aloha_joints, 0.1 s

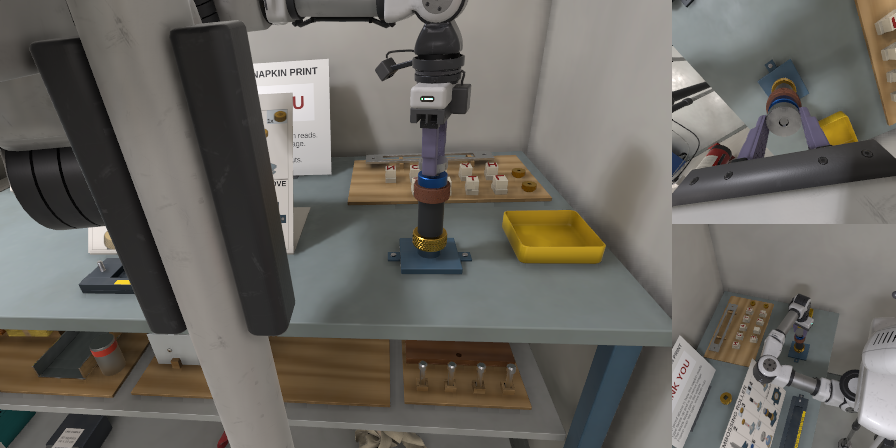R joints -10 109 85 114 71 87 5, 525 -332 181, 0 0 -100, 95 -32 0, 43. Torso joints 673. Base. Camera -75 -261 407, 87 13 -48, 11 -99 -7
[-0.181, 1.903, 1.482, 1.992, 1.232, 1.511, 0.085, 0.39, 0.673, 0.000, 0.000, 0.000]

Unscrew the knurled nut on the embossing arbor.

[-0.184, 1.902, 1.480, 1.994, 1.232, 1.513, -0.472, 0.30, 0.672, 0.000, 0.000, 0.000]
